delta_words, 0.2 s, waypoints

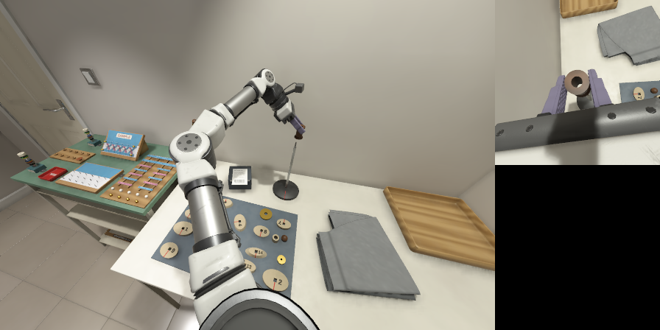R 209 306 586, 70 71 -12, -16 0 -99, 33. Base. Head 9 40. Camera 665, 0 65 76, 100 0 0

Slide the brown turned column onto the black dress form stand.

R left 4 down 11 near 4 close 10 B500500500
